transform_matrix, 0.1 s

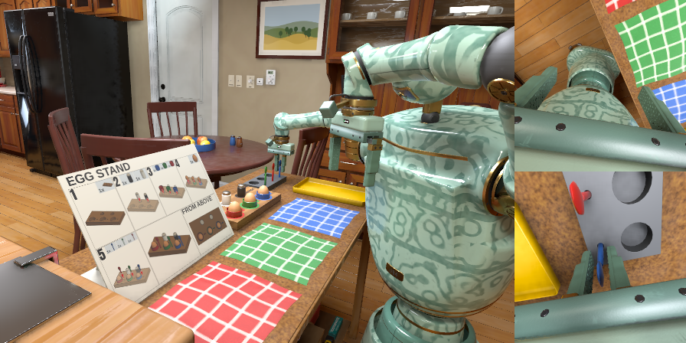R 134 -754 845, 0 0 -100, 63 -78 -1, 20. L 348 13 1064, 0 0 -100, 0 -100 0, 110. Base. Camera 788 571 1252, -37 -89 -28, -93 37 4
right matrix: 0.777 0.630 -0.005 0.134 0.630 -0.777 0.004 -0.754 -0.001 -0.006 -1.000 0.845; gripper: 0.020
left matrix: 1.000 0.000 0.000 0.348 0.000 -1.000 0.000 0.013 0.000 0.000 -1.000 1.064; gripper: 0.110
base: 0.000 0.000 0.000

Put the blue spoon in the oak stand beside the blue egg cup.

right matrix: 0.777 0.630 -0.004 0.133 0.630 -0.777 0.004 -0.754 -0.001 -0.006 -1.000 0.844; gripper: 0.017
left matrix: 1.000 0.000 0.000 0.348 0.000 -1.000 0.000 0.013 0.000 0.000 -1.000 1.063
